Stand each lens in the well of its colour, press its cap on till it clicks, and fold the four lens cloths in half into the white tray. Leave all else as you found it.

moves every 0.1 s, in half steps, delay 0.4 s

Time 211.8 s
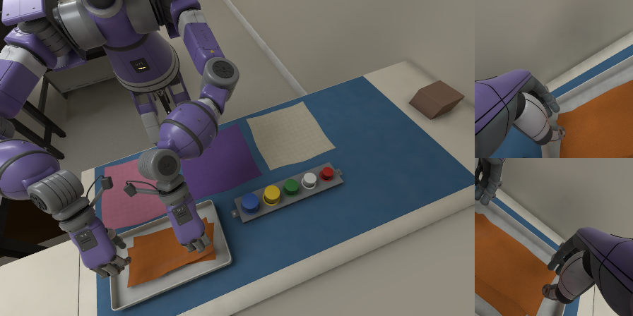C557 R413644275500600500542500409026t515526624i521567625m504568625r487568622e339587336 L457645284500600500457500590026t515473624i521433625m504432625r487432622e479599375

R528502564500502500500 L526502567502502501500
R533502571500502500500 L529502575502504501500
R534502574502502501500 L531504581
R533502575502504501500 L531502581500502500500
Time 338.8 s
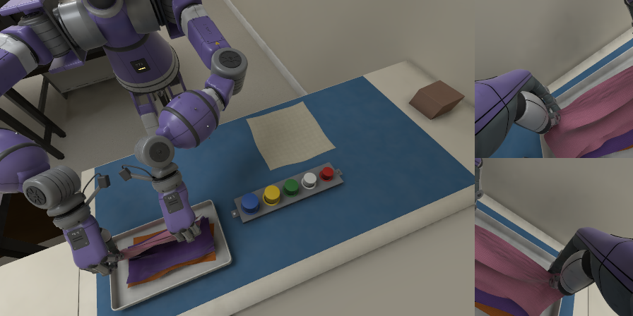C557 R412640274504600497534496406000t510543622i519553626m504559624r487550621e340570334 L453640288502600495466505594000t517450621i521437625m504441624r488442622e485594377

R508472479498500499500 L507474481
R510480471 L511480474498500499500
R511488470 L513486471
R510492471498500499500 L510492471498500499500
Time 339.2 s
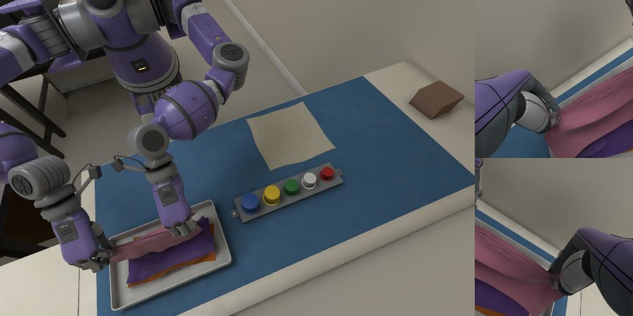C557 R412632274505600496534494406000t510543622i519553626m504559624r487550621e337565335 L452632289502600495466506594000t517450621i521437625m504441624r488442622e487590377

R509494473 L509496473
R509496478 L510498476498500499500
R508498479498500499500 L508498479
R505500485 L507500486498500499500
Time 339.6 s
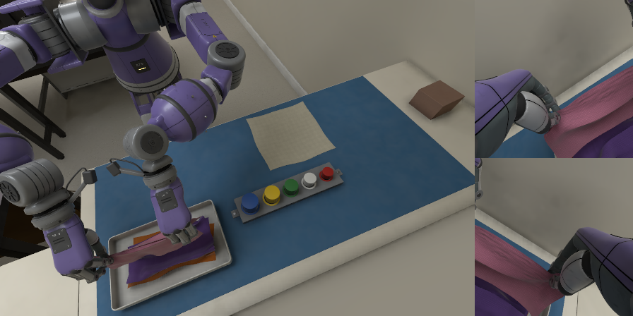C557 R414629269505600495534494406000t510543622i519553626m504559624r487550621e341564334 L454628284503600494466507594000t517450621i521437625m504441624r488442622e484587375

R504500488 L504500488
hold
hold
hold
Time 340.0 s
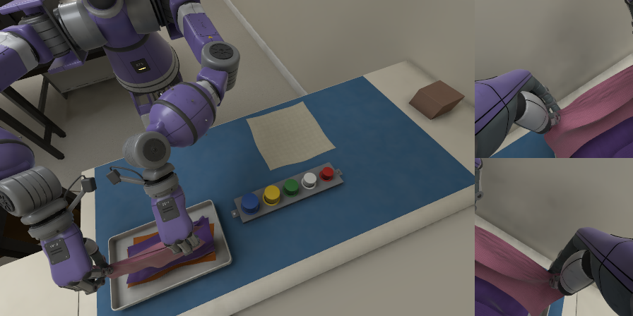C557 R416628264506600494533492406000t510543622i519553626m504559624r487550621e345565333 L456628278503600493466507594000t517450621i521437625m504441624r488442622e481586373

L502500501
hold
hold
hold
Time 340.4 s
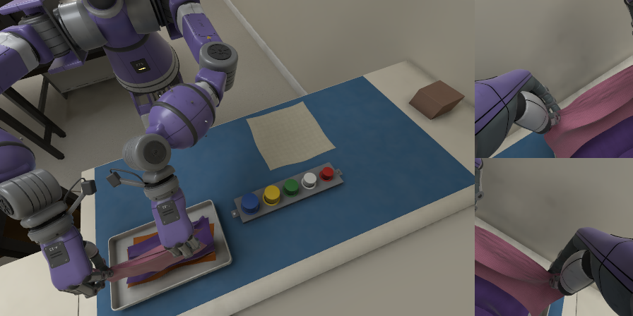C557 R416628263506600494533492406000t510543622i519553626m504559624r487550621e346565333 L456628277503600493466508594000t517450621i521437625m504441624r488442622e480586372

hold
hold
hold
hold
